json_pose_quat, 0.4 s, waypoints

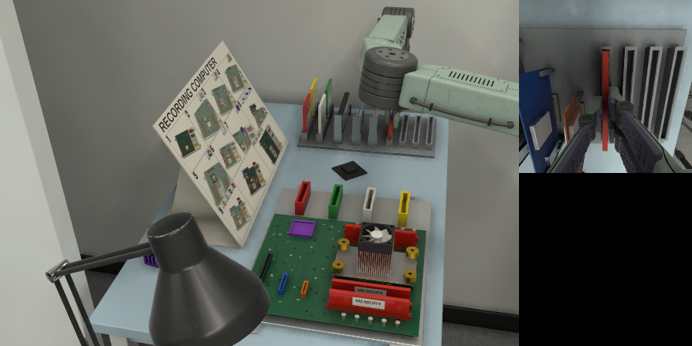R 589 -412 49, -1 0 -100, -100 0 1, 6. Base. Camera 509 1024 809, 24 -81 -54, -97 -25 -5
{"arm": {"position": [0.589, -0.412, 0.049], "rotation": [0.004, 0.708, -0.707, -0.001], "gripper": 0.006}, "base": [0.000, 0.000, 0.000]}

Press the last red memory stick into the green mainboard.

{"arm": {"position": [0.588, -0.388, 0.114], "rotation": [0.004, 0.736, -0.677, 0.001], "gripper": 0.000}}
